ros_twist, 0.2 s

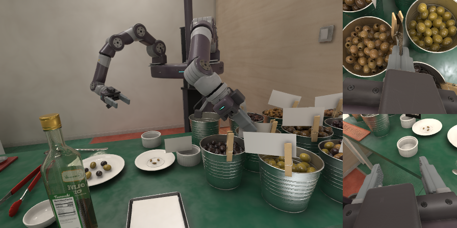R 467 -100 168, 2 94 -34, 100 -3 -1, 68. L 515 552 163, -24 62 -75, 97 21 -14, 4. Camera 1052 690 376, -75 -60 -29, -61 79 -7

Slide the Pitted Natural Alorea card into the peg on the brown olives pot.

right_twist: {linear: {x: 0.000, y: 0.000, z: 0.000}, angular: {x: 0.00, y: 0.00, z: 0.00}}
right_gripper: {position: 0.068}
left_twist: {linear: {x: 0.045, y: -0.033, z: 0.009}, angular: {x: -0.01, y: 0.01, z: 0.01}}
left_gripper: {position: 0.006}
